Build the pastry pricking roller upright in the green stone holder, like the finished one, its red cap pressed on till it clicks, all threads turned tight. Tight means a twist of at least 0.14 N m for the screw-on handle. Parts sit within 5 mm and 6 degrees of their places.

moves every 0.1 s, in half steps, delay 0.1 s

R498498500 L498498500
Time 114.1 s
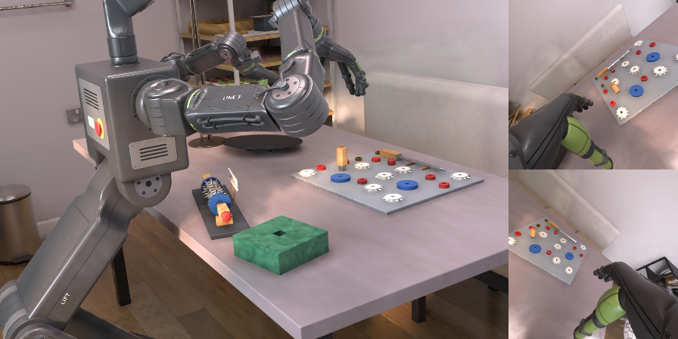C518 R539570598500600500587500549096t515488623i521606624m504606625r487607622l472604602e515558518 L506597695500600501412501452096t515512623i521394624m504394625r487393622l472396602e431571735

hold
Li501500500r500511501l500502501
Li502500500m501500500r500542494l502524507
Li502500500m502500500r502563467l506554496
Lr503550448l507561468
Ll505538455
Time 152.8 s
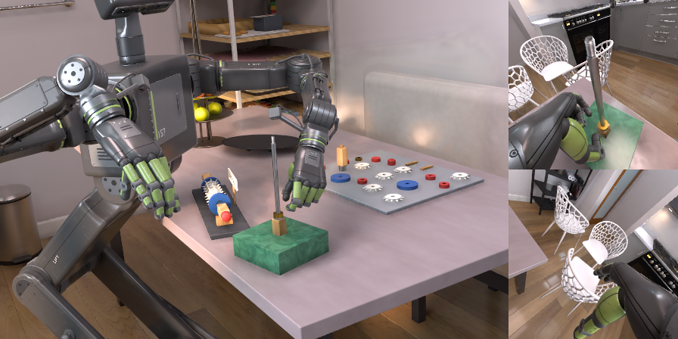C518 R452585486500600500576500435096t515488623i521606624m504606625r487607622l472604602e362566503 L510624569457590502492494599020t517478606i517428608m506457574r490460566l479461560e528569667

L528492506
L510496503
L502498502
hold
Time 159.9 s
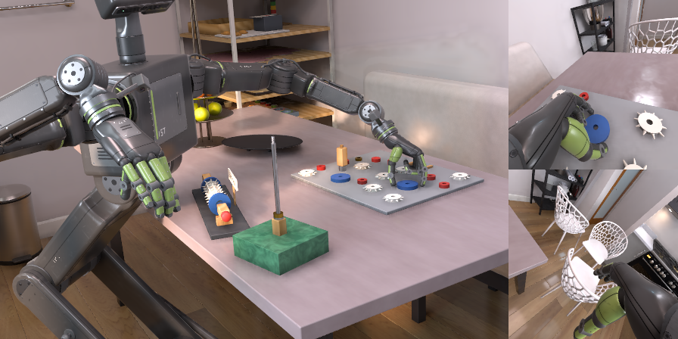C518 R452585486500600500576500435096t515488623i521606624m504606625r487607622l472604602e362566503 L594645654488591460404500528039t516490624i515415625m506457574r490459566l478461560e513577713

hold
Lt500496500i500505500
Li500505500
Lt500496500
Lt500498500i500503500
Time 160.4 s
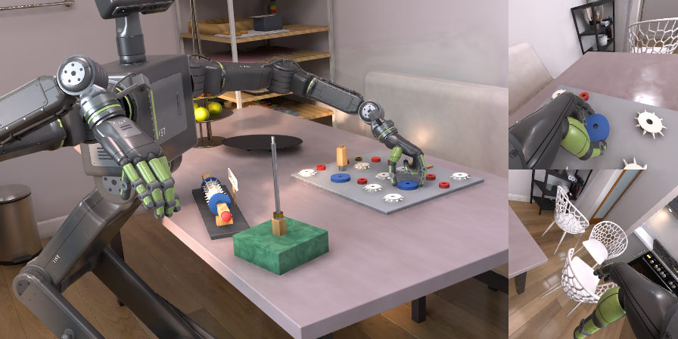C518 R452585486500600500576500435096t515488623i521606624m504606625r487607622l472604602e362566503 L594645654488591460404500528034t516486624i515418626m506457574r490459566l478461560e513577714

Lt500494500i500507500m500500497r500500498l501500498
Lt500492499i500510499r500500497
Lt500491499i500511499m500500497r500500497l501500497
Lt500491499m500500497r500500497
Lm500500497r500500497l501500498
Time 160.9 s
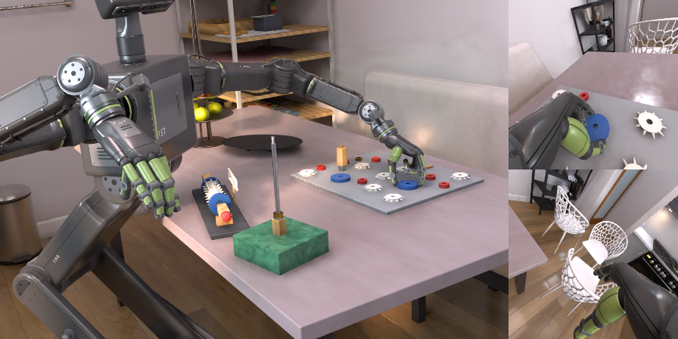C518 R452585486500600500576500435096t515488623i521606624m504606625r487607622l472604602e362566503 L594645654488591460404500528032t515485624i515419626m506457571r490459563l479461557e513577714

Lm500500497r500500497l501500498
Lm500500497r500500497l500500498
hold
Li501511499m500500497r500499497l500500498
hold
Lm500500497r500499498l500499498
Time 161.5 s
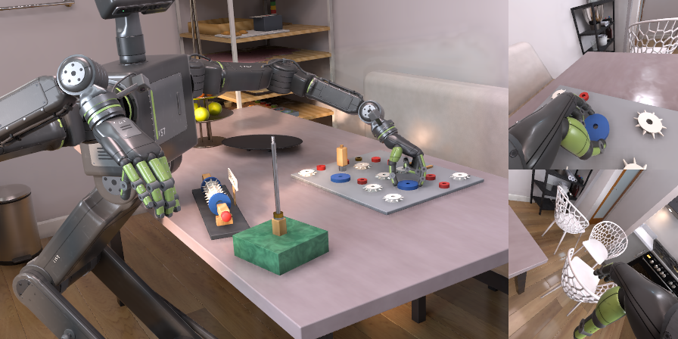C518 R452585486500600500576500435096t515488623i521606624m504606625r487607622l472604602e362566503 L594645654488591460404500528032t515485624i515420626m506457566r490459558l479460553e513577714

L500496500
L498486500
L496462496t501491499m500498499r499499499l500499499
L491440489498502500500
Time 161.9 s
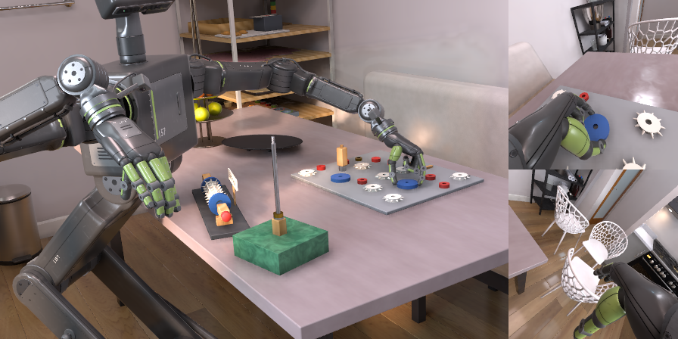C518 R452585486500600500576500435096t515488623i521606624m504606625r487607622l472604602e362566503 L594644654488591460404500528032t515485624i515420626m506456563r490458557l478459552e513577714

L474430470498512500500e497464512
L457428451500524500500
L446432438500530500500
L440438434500530500500
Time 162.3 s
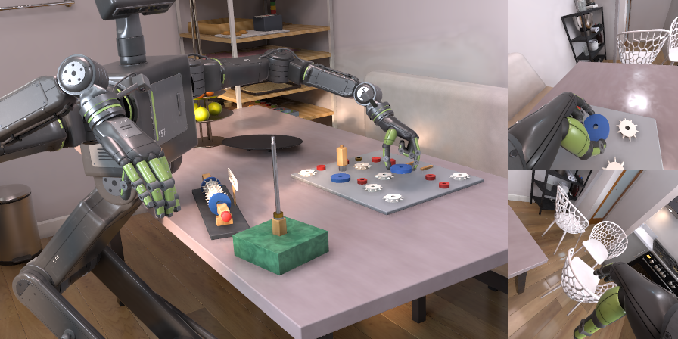C518 R452585486500600500576500435096t515488623i521606624m504606625r487607622l472604602e362566503 L587629646484591461408500539033t515485624i515420626m506455563r490458556l478459551e512570717

L440442432500530500500
L440442432500530502500
L438442432500530502500e511478485
L438442432498530500500e511476485
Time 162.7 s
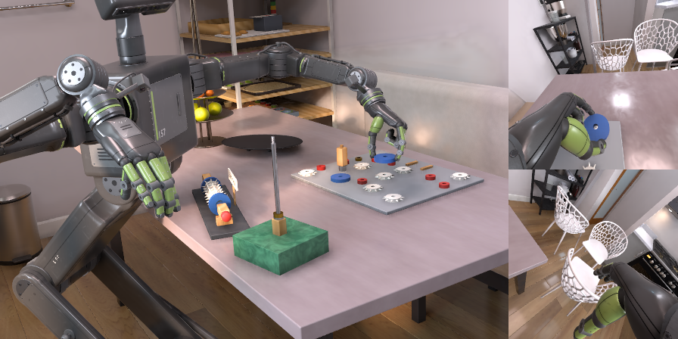C518 R452585486500600500576500435096t515488623i521606624m504606625r487607622l472604602e362566503 L573617632476591466419500558033t515485624i515420626m506455563r490458556l478459551e512566716

L440442432498530500500
L440442432500528502500
L440442434500528502500
L438442432498530500500
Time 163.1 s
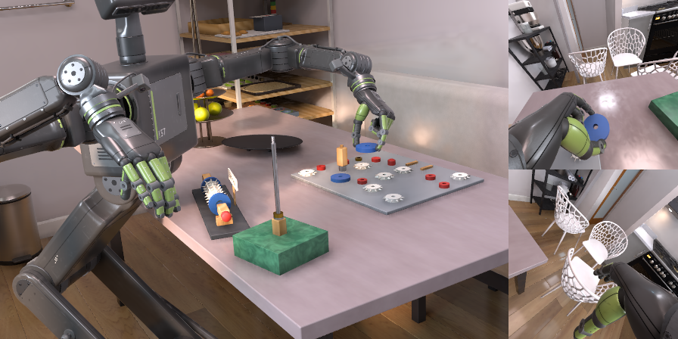C518 R452585486500600500576500435096t515488623i521606624m504606625r487607622l472604602e362566503 L558603616468591473435500576033t515485624i515420626m506455563r490458556l478459551e516561711

L440442432498530500500e521476461
L440442432500530502500e521470455
L440442434500528500500
L438444434500528500500
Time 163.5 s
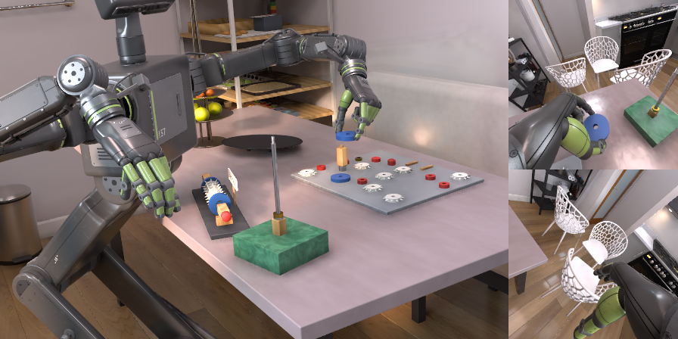C518 R452585486500600500576500435096t515488623i521606624m504606625r487607622l472604602e362566503 L545591601463591480453500588033t515485624i515420626m506455563r490458556l478459551e521555701

L438444434500530500500
L438444432498530502500
L436450430498528502500e516474431
L434460428500528500500e513474427
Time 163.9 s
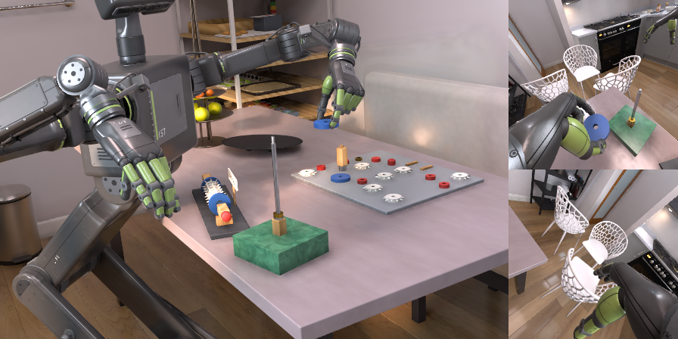C518 R452585486500600500576500435096t515488623i521606624m504606625r487607622l472604602e362566503 L533581589459591488471500596033t515485624i515420626m506455563r490458556l478459551e524552691

L432474428500528500500e511482423
L436486432498526500500e509492426
L447496445498516500500
L458504461500508500500
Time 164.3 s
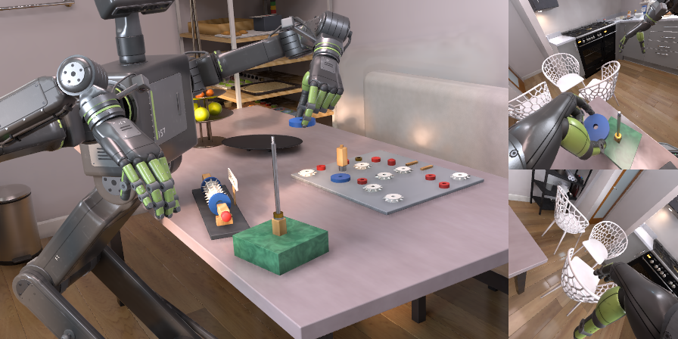C518 R452585486500600500576500435096t515488623i521606624m504606625r487607622l472604602e362566503 L519577574458591496490500600033t515485624i515420626m506455563r490458556l478459551e526548675

L475504478
L489500491
L496500498498498502500
hold
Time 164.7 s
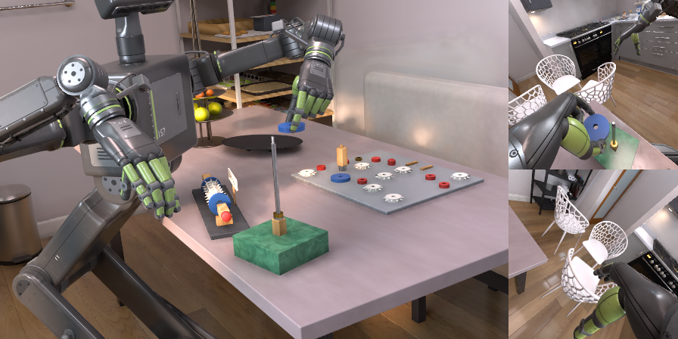C518 R452585486500600500576500436096t515488623i521606624m504606625r487607622l472604602e362565503 L514578569458591497492500600033t515485624i515420626m506455563r490458556l478459551e526547669

hold
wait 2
L500496504
L500496506
L500498506
